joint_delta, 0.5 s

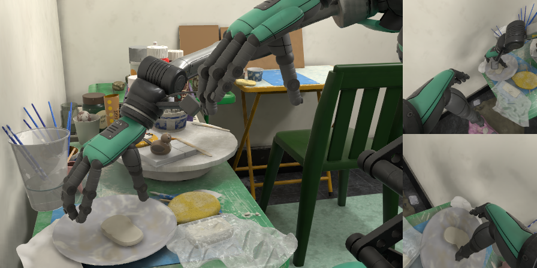R joints 86 11 -77 58 -128 47 -156, 716 32 677, 5 4 -100, 89 46 6, 96, tips 15 -13 123, 21 101 126, 4 106 125, -12 107 122, -28 104 103. L joints 79 50 -46 125 52 -98 56, 536 159 875, 0 0 -100, -100 0 0, 96, tips 15 12 123, 21 -106 124, 4 -106 125, -12 -107 122, -28 -104 102. Torso joints 110. Camera 718 658 1017, -22 -92 -34, -97 23 1

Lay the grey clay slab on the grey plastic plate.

R527601508700487595581500t500500500i500504498m500500500r500500500l500501499
